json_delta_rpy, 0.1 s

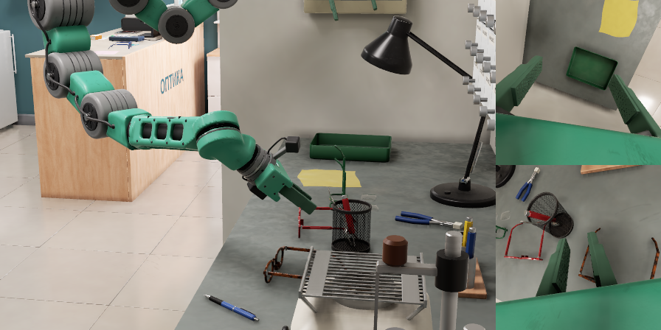R 604 -502 129, 68 35 -64, 36 -92 -13, 28. L 639 376 442, 27 -27 -92, -96 -4 -27, 104. Camera 741 -1937 608, -17 95 -27, 98 18 -1

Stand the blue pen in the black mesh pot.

{"right": {"position": {"x": -10.8, "y": -13.5, "z": -2.9}, "rotation": {"roll": -0.3, "pitch": 2.2, "yaw": -3.7}}}
